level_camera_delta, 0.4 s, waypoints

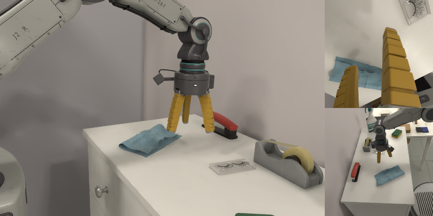R 76 233 707, 0 100 0, 9 0 -100, 84. Camera 303, 1 25 97, 100 -3 0

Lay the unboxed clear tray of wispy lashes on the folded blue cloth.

R605516404500466500497
